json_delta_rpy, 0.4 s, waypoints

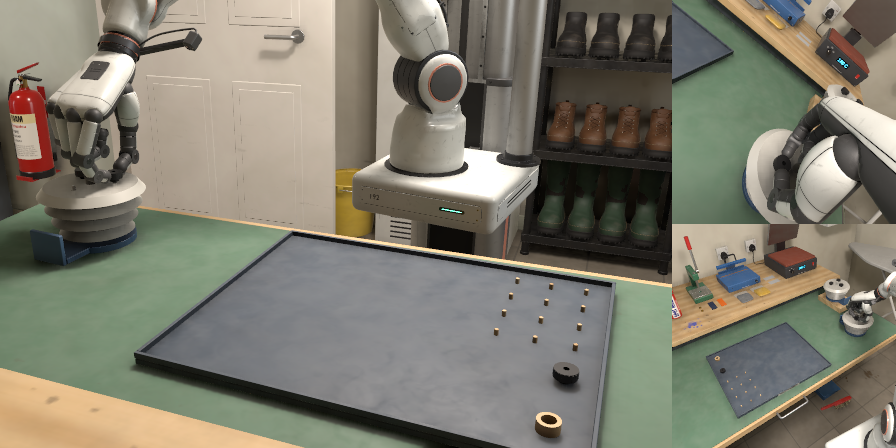R 620 -298 927, 1 0 -100, 99 16 1, 9, tips 24 45 154, 25 86 158, 9 63 99, -14 59 88, -31 58 79. Base. Camera 1359 528 1263, -81 -46 -36, -50 87 0

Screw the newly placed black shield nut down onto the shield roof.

{"arm": {"position": {"x": -0.5, "y": 1.1, "z": 0.1}, "grip": 0.10, "thumb": {"thumb_x": -10.4, "thumb_y": -2.4, "thumb_z": -0.1}, "index": {"index_x": 10.3, "index_y": 1.9, "index_z": -0.1}, "middle": {"middle_x": 0.0, "middle_y": 0.0, "middle_z": 0.1}, "ring": {"ring_x": 0.0, "ring_y": 0.0, "ring_z": 0.2}, "little": {"little_x": 0.7, "little_y": 0.1, "little_z": -0.8}}, "base": {"forward": 0.0, "left": 0.1, "turn_left": 0.0}}
